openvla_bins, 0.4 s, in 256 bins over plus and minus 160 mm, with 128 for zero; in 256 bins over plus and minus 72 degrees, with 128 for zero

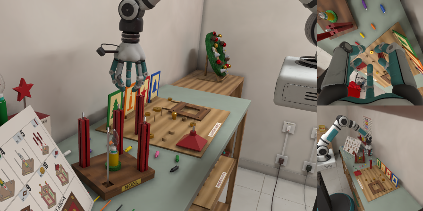R -104 -69 1050, -8 94 33, 50 -25 83, 47, tips 0 -32 147, 30 -10 146, 18 25 147, -19 25 147, -31 -10 147. Base. Camera 526, 6 -94 -34

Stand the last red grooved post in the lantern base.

156 124 184 129 119 124 78 128 128 128 128 128 128 128 128 128 128 128 128 128 128 128 128 128 128
